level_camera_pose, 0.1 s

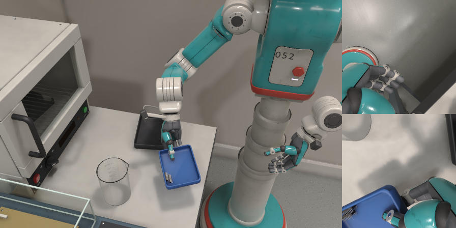R -2 591 499, 20 36 -91, -18 93 32, 0, tips 10 24 82, 14 34 83, 3 33 81, -7 30 81, -18 31 73. L 224 575 473, -93 36 -3, -36 -92 17, 39, tips 10 -6 82, 14 -56 83, 3 -56 83, -8 -56 80, -18 -57 72. Camera 671, 0 67 74, 100 1 0
R500648375520536409482593532000t500500500i500500500m500500500r500500500l500500500 L556644368407536497464408517039t500500500i500500500m500500500r500500500l500500500

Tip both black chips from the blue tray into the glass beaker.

Rt500526486i498484492m500497498r501494497l500499500 L564644367407536500464408518040t500501500
